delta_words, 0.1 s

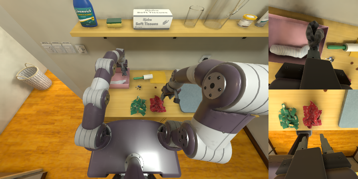R 221 554 288, 0 100 0, 98 0 18, 46. L -108 641 647, 0 98 22, 100 0 1, 2. Base. Head 0 57. Camera 1677, 0 84 54, 100 0 0

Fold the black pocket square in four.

R right 0 L left 1 near 12 tipnear 3 open 2 B500500500
